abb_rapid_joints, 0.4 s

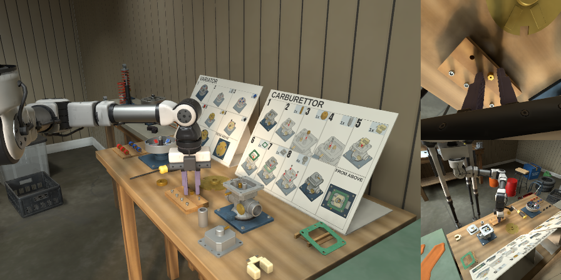R joints -77 81 92 114 100 91 -102, 665 155 31, 1 1 -100, 91 -41 0, 21. Torso joints 646. Base. Camera 341 -644 462, 41 85 -32, 90 -44 -3
MoveAbsJ [-77.2,81.3,92.3,113.7,99.6,91.4,-102.3], vmax, fine, tool0;
g_MoveTo 21.2;
Set_torso [646.1];
Set_base [0.0,0.0,0.0];

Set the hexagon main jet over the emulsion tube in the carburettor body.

g_MoveTo 0.0;
